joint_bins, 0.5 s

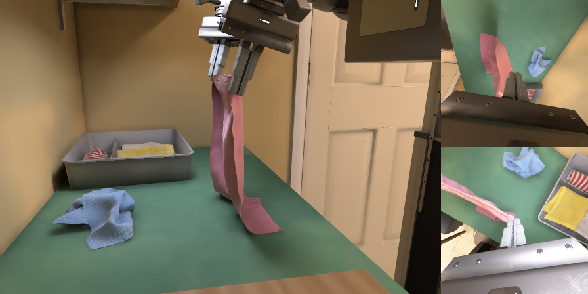R joints 110 16 -104 114 -67 -3 -36, 508 -59 293, 26 16 -95, 70 -71 7, 2. L joints 103 32 -100 123 -70 -8 91, 502 152 273, 27 -19 -94, 96 5 27, 2. Torso joints 785. Base. Camera 617 674 301, -16 -96 -24, -99 16 0

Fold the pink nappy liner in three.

141 134 147 142 119 167 198 12 159 130 122 145 136 173 150 0 127 128 128 128
